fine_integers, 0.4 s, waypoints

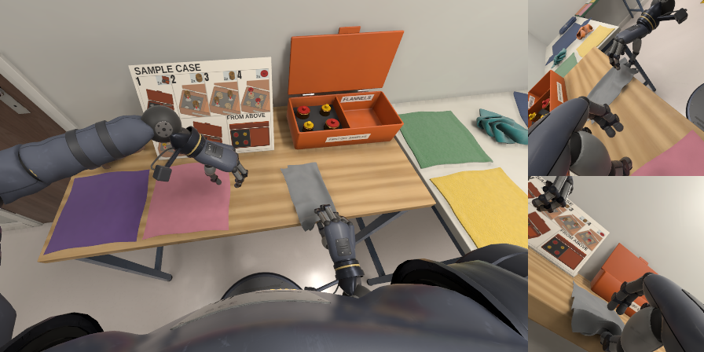R 308 -202 878, 76 0 -64, 64 0 76, 30, tips 15 23 124, 24 67 125, 7 70 125, -10 41 66, -21 39 59. L 418 50 963, 0 -1 -100, 17 99 -1, 36, tips 15 -22 124, 24 -72 125, 7 -72 125, -10 -40 66, -21 -39 60. Base. Head -8 58. Camera 118 -10 1455, 52 -7 -85, -14 -99 0
30810,-20189,87791,17037,17029,7920,3021,1510,2317,12437,2389,6715,12525,654,6962,12490,-983,4056,6584,-2141,3885,5935,41840,5010,96293,-2668,-31258,99,3551,1509,-2167,12427,2365,-7230,12500,657,-7205,12522,-970,-4000,6577,-2123,-3865,5971,0,0,0,-1385,10132

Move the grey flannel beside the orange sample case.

30438,-20099,87396,17046,17030,7922,1734,1515,3038,12441,2390,5912,12529,653,6317,12490,-985,4060,6600,-2084,3897,5927,41839,5021,96291,-2668,-31257,97,3543,1529,-2118,12392,2353,-7279,12561,669,-7281,12445,-975,-3996,6585,-2100,-3867,5976,-1,-1,1,-1385,10122
